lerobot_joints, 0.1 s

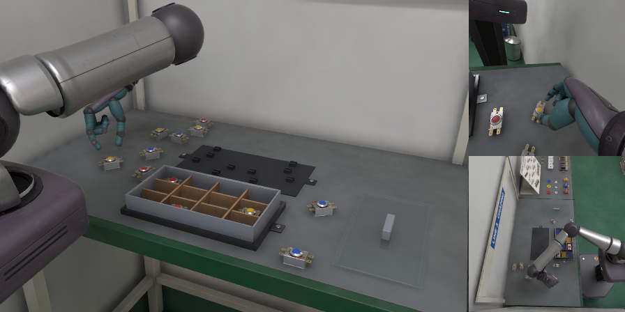R joints 21 80 69 68 -37 96 -91, 489 126 60, -23 -25 -94, -74 67 0, 18, tips 15 24 124, 15 70 125, 6 43 74, -10 40 66, -21 39 60. Torso joints 691. Camera -325 -510 501, 84 33 -43, 37 -93 0
{"j1.pos": 20.5, "j2.pos": 80.4, "j3.pos": 68.7, "j4.pos": 68.2, "j5.pos": -36.8, "j6.pos": 95.6, "j7.pos": -90.7, "grip.pos": 19, "thumb_x.pos": 15.0, "thumb_y.pos": 23.8, "thumb_z.pos": 124.3, "index_x.pos": 15.0, "index_y.pos": 70.1, "index_z.pos": 125.3, "middle_x.pos": 6.3, "middle_y.pos": 43.4, "middle_z.pos": 74.1, "ring_x.pos": -9.8, "ring_y.pos": 39.9, "ring_z.pos": 66.1, "little_x.pos": -21.1, "little_y.pos": 39.3, "little_z.pos": 59.9, "t1.pos": 691.5}

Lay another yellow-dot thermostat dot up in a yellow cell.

{"j1.pos": 21.7, "j2.pos": 82.1, "j3.pos": 67.2, "j4.pos": 70.0, "j5.pos": -37.9, "j6.pos": 92.7, "j7.pos": -91.1, "grip.pos": 19, "thumb_x.pos": 14.9, "thumb_y.pos": 23.9, "thumb_z.pos": 124.3, "index_x.pos": 14.8, "index_y.pos": 69.9, "index_z.pos": 125.3, "middle_x.pos": 6.1, "middle_y.pos": 43.0, "middle_z.pos": 73.4, "ring_x.pos": -9.8, "ring_y.pos": 40.0, "ring_z.pos": 65.6, "little_x.pos": -21.7, "little_y.pos": 39.1, "little_z.pos": 59.2, "t1.pos": 691.5}
